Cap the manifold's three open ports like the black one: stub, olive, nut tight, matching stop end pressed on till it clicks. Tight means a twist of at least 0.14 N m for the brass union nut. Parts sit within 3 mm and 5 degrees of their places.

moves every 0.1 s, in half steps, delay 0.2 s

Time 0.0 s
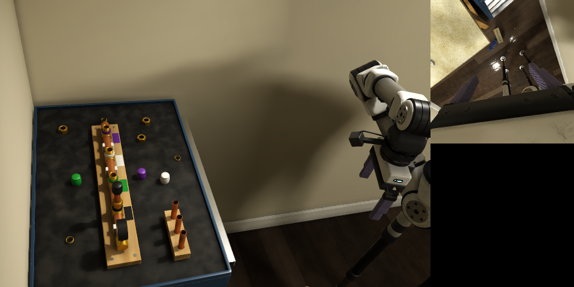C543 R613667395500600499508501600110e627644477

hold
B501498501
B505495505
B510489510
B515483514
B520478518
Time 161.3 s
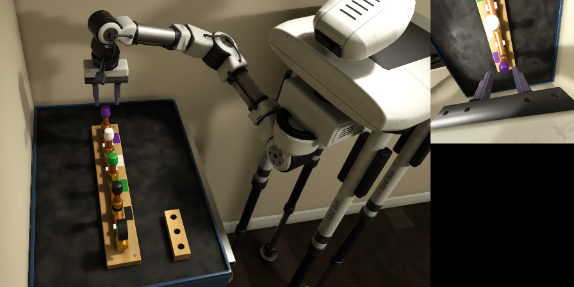C543 R454687476499600500404498473043e529660518

R567468489e537490522
R554480490
R537488494
R519494497
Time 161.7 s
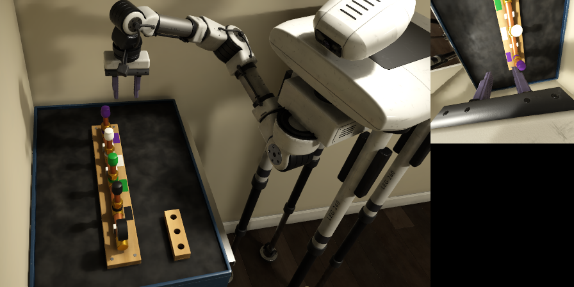C543 R468679474498600500404498473043e536656522

hold
hold
hold
hold
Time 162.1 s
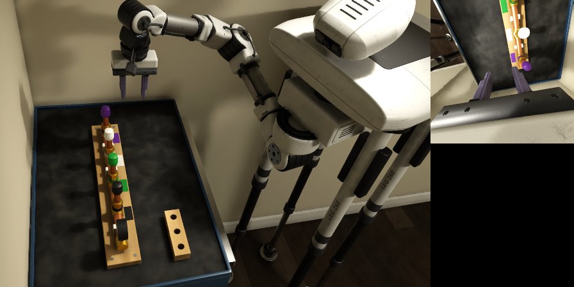C543 R470679473499600500404499473043e538656523

hold
hold
hold
hold
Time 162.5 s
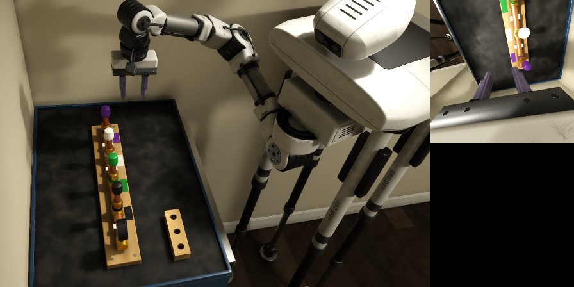C543 R470679473499600499404499473043e538656523

hold
hold
hold
hold
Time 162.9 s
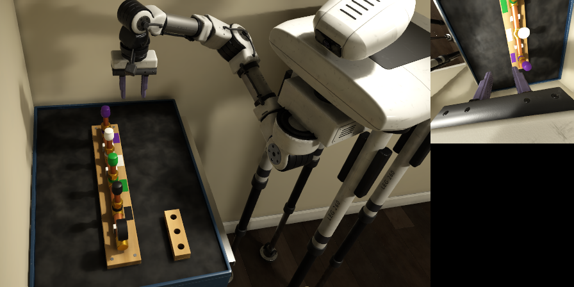C543 R470679473499600499404499473043e538656523

done
